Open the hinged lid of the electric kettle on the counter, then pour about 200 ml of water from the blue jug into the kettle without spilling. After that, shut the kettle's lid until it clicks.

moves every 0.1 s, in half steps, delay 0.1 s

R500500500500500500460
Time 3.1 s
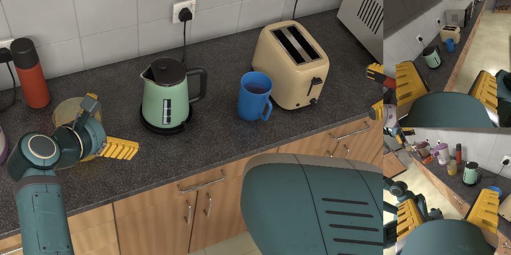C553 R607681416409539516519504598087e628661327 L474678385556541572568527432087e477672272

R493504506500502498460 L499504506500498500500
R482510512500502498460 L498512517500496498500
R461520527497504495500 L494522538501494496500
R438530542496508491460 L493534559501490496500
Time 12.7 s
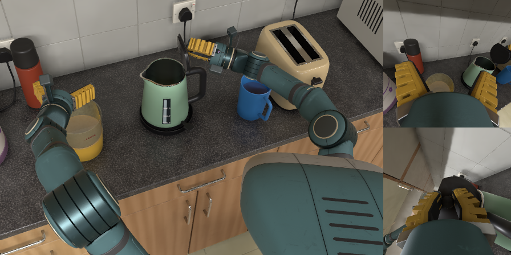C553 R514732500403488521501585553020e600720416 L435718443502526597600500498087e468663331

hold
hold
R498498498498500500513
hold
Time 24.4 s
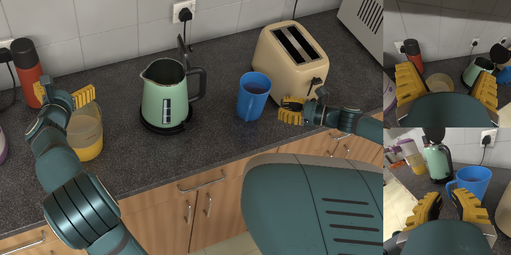C553 R585769475407517534535502594020e656715388 L435718442502526597600500498087e468663331

R444568514509488521500
R456554512508492517500
R473534506504496509500
R486518503501498506500
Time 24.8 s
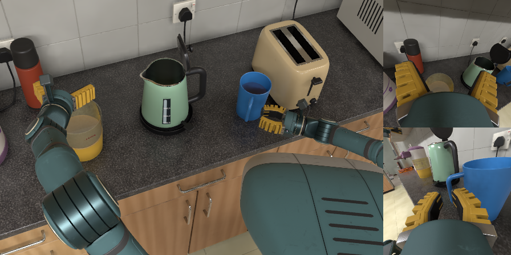C553 R574782477404501527527500596020e653737397 L435718442502526597600500498087e468663331

R494506501
R498502500500500500500
hold
hold
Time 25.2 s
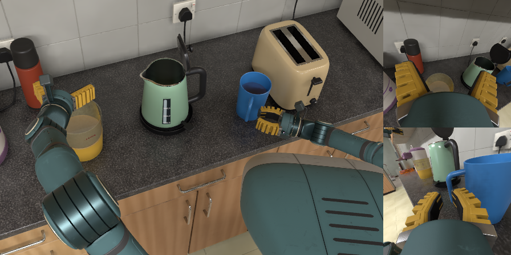C553 R573783478404500526526500596020e652741399 L435718442502526597600500498087e468663331

R496500501
R489500505
R477500509
R472498512
R472498512
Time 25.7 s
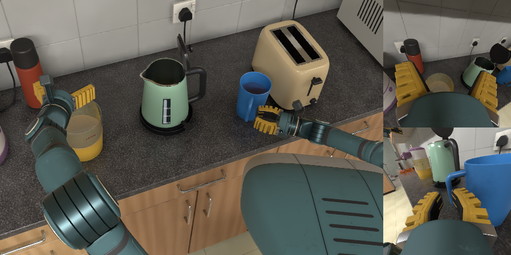C553 R571783479404500526526500596020e650741400 L435718442502526597600500498087e468663331

R476500511
R481502508
R485500505
R491498504
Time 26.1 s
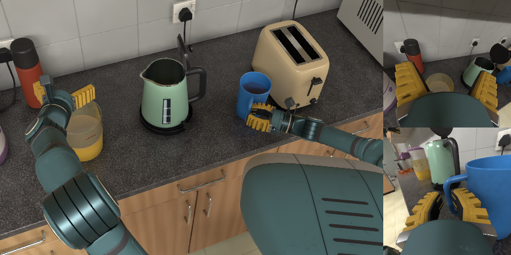C553 R565783481404500526526500596020e647742403 L435718442502526597600500498087e468663331

R495500503
hold
R500500500
hold
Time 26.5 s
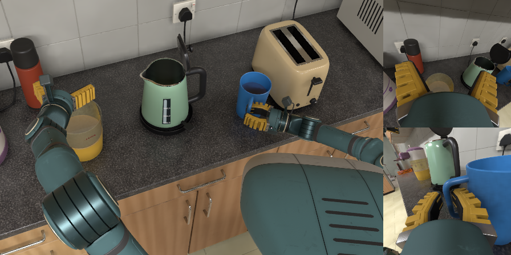C553 R564783482404500526526500596020e646743403 L435718442502526597600500498087e468663331

hold
R500500500500500500480
hold
hold
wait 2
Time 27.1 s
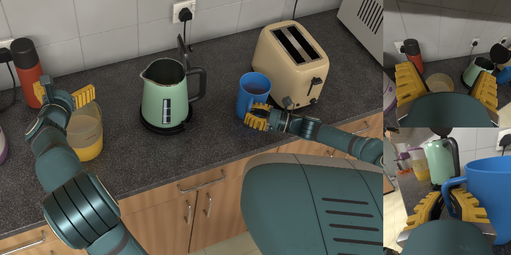C553 R564783482404500526526500596011e646742403 L435718442502526597600500498087e468663331

hold
hold
hold
R500496500504500499500
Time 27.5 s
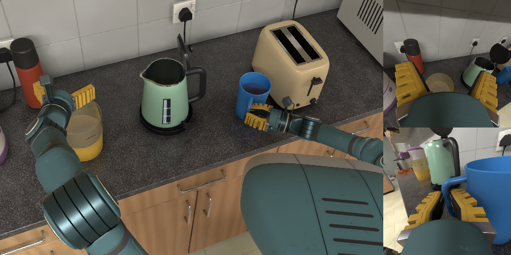C553 R564783481404500526526500596009e646742403 L435718442502526597600500498087e468663331

R500490498508500498500
R502476491514500497500
R504458481520500496500e524482480
R500444461519500494500
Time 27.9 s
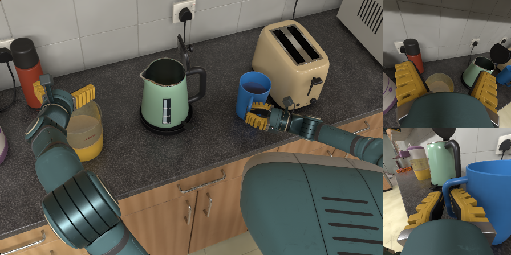C553 R564780480404500527527494596009e647741402 L435718443502526597600500498087e468663331

R489436441514500497500
R465446436
R443458435
R431470439504498499500
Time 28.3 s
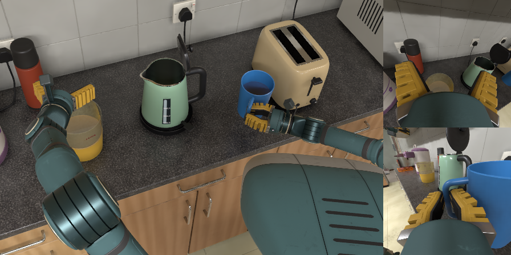C553 R559769468404500527527487595009e654734396 L435718442502526597600500498087e468663331

R426474443
R424476443
R424476445
R424474445
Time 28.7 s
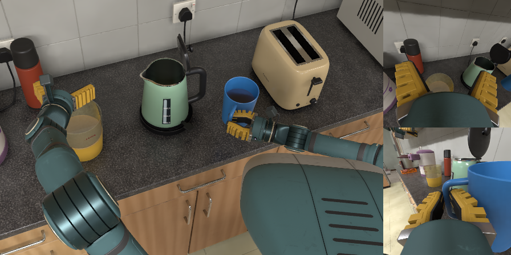C553 R544764456404500527526487596009e655736395 L435718443502526597600500498087e468663331

R422474445
R422474452500500500500
R418470461498500502500
R414468472497500503500
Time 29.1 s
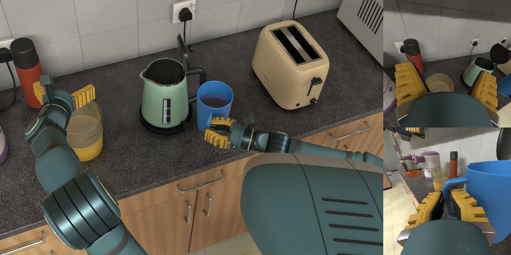C553 R527759445404501527526489596009e652750398 L435718442502526597600500498087e468663331

R412466483495500503500e422584538
R412464493491500504500e414558539
R410460499489500505500e407540541
R411462503489500505500e404530538
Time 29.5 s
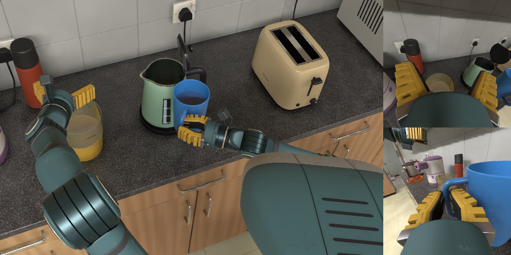C553 R507752442404500527527498596009e637769406 L435718442502526597600500498087e468663330

R413462505489500505500e405518533
R416456508483500506500
R423450513479500507500
R449446518473500508500
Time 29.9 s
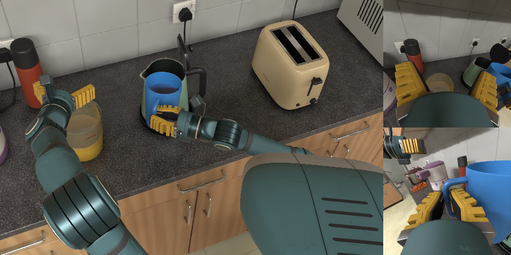C553 R489743444404500526526513596009e616773413 L435718443502526597600500498087e468663331

R477446524471502508500
R497450525474502510500e481482508
R505458523477502509500e491488504
R507468521481500508500e495488503
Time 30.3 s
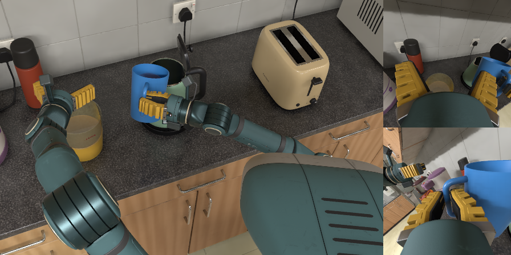C553 R484733448404501527525536590009e606768417 L435718442502526597600500498087e468663331

R506476517487500505500
R505484511493500504500
R503488505497500503500
hold
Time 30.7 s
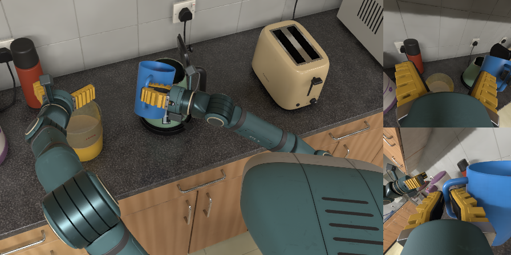C553 R485729452404500526523546586009e605766417 L435718443502526597600500498087e468662331

hold
hold
hold
hold
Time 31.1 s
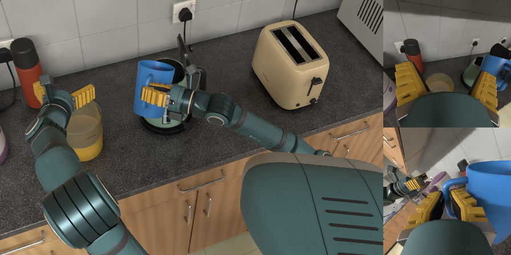C553 R485729452404500527523547585009e605766417 L435718443502526597600500498087e468663331

hold
R507484515486500503500
R515470530471500508500
R516466533467500509500
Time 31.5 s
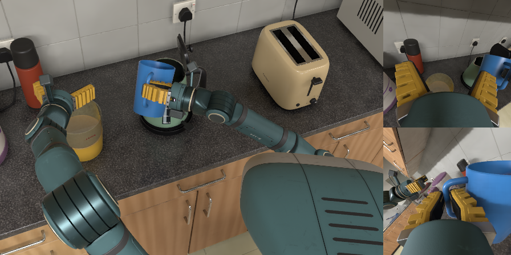C553 R486727454404500526522554581009e605765418 L435718443502526597600500498087e468663331

R511470532467500509500e488494503
R508476525471502508500
R506484517479502507500
R504488509489500505500
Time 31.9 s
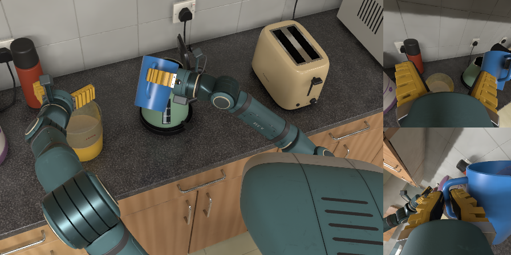C553 R488722461404501527518574565009e603763418 L435718443502526597600500498087e468663331

R501494504495500503500
R500496502497500503500
R500494502496500501500
R503494503496500501500
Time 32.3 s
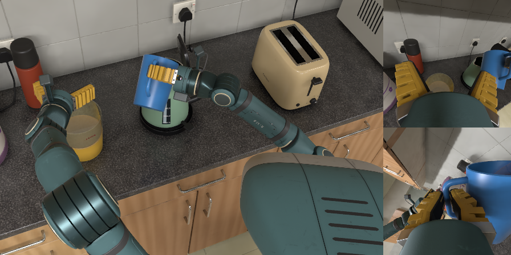C553 R489721462404500527517578560009e603762418 L435718443502526597600500498087e468663331

R501494504496500501500
R501496504497500503500
R500494502497500503500
R503496503496500501500
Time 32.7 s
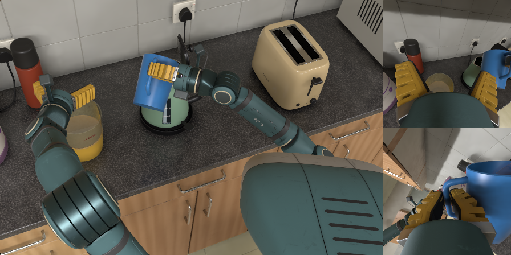C553 R489720463404500526516580557009e602762418 L435718443502526597600500498087e468663331

R503494503496500501500
R503496503496500501500
R500496502496500501500
R500496502497500503500
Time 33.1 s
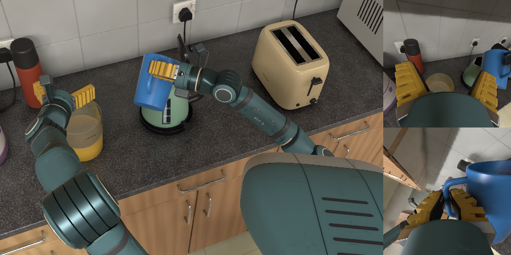C553 R489719464404501526515583554009e602761419 L435718442502526597600500498087e468663331

R500496502497500503500
R503496503496502501500
R503496503496502501500
R500496502496500501500
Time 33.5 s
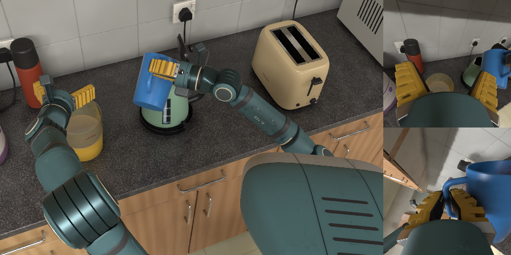C553 R489719464404500527515584552009e602761419 L435718443502526597600500498087e468663331

R500496502
R501496504497500503500
R503496503
R501496504496500501500
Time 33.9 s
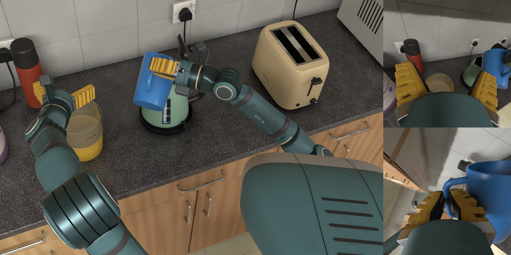C553 R490718465404500527514586549009e602761419 L435718442502526597600500498087e468663331

R500496500
R497504488514500497500
R495514477529500494500e506510499
R492518471535500490500e507514496
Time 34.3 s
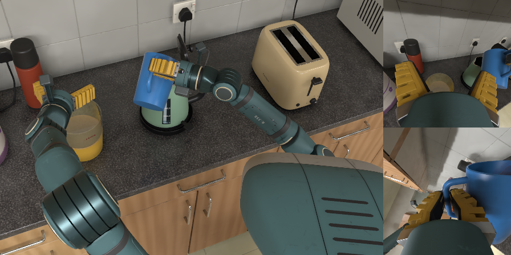C553 R489719464404500527515583554009e602761419 L435718442502526597600500498087e468663331

R492520471535500490500
R491520469535498490500
R491524467533498491500
R491524469529500492500
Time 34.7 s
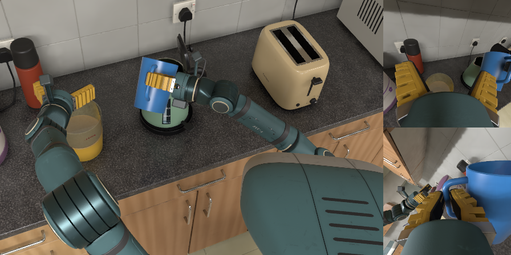C553 R487724457404500527520565573009e604763418 L435718442502526597600500498087e468662331

R492520473523500493500
R493514479517498494500
R497510484514500497500
R498504492508500498500
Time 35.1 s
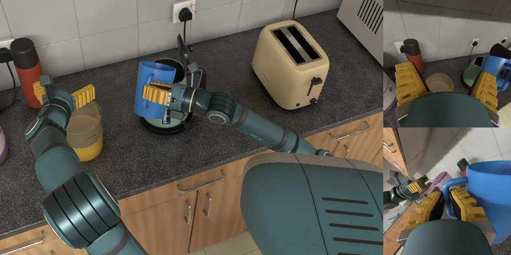C553 R486728452404500526523552582009e606765417 L435718442502526597600500498087e468662331

hold
R500498500502500500500
hold
hold
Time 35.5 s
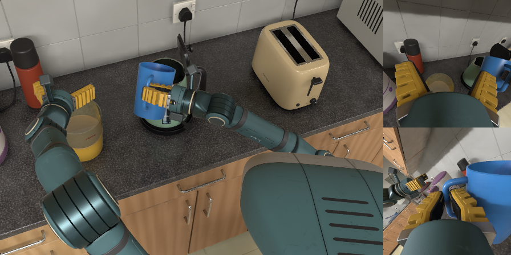C553 R486729452404500526523550583009e606765417 L435718442502526597600500498087e468662331

hold
R499502496506500499500
R496508491514500497500
R492520483521500495500
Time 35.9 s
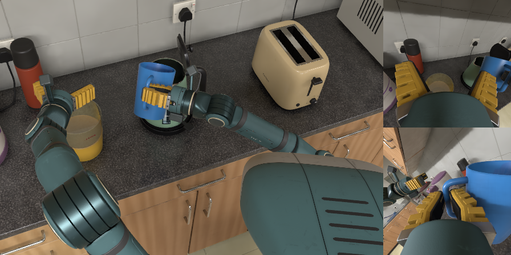C553 R485729451404500527523548585009e606765417 L435718442502526597600500498087e468662331

R490532475529500492500e503520495
R494542473533500491500e505528493
R502546471535500490500e514528491
R531550475533500491500e544522484
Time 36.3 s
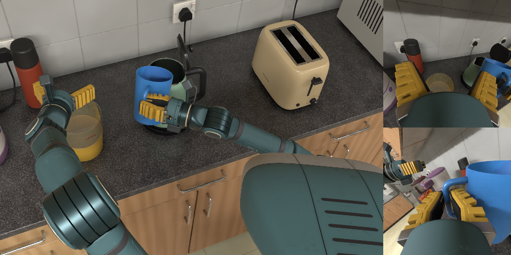C553 R484737446404500527526527593009e607770416 L435718442502526597600500498087e468663331

R561550480529500492500e573516478
R581544486525498492500e592506471
R590540490521498493500e599490468
R591536494519500494500e603474465
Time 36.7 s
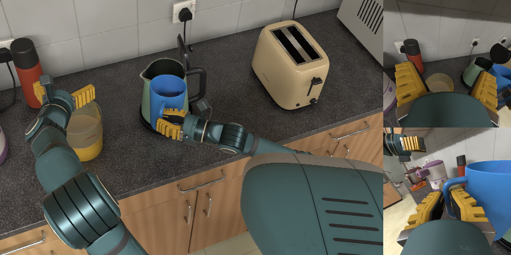C553 R498748442404500527527507596009e620775411 L435718442502526597600500498087e468663331

R594536498517500494500
R593534504516500497500
R595532512514500497500
R591530523511500495500
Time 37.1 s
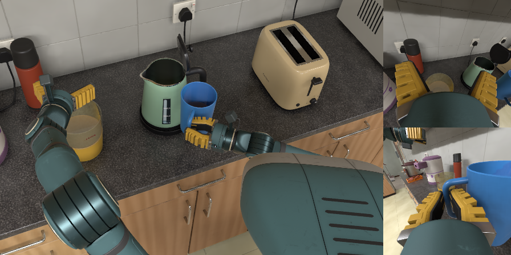C553 R518756442404499527527496596009e642768403 L435718442502526597600500498087e468663331

R590528537509500496500
R586524548
R582520556
R577518559504502499500
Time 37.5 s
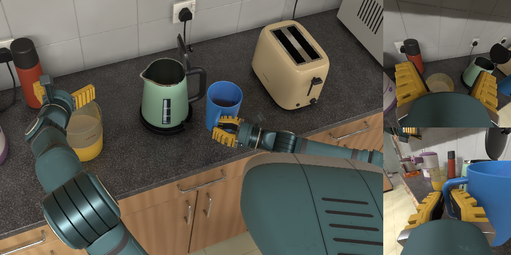C553 R537762451404500527527492596009e654744396 L435718442502526597600500498087e468663331

R579520560
R578522558
R577522559
R571526562
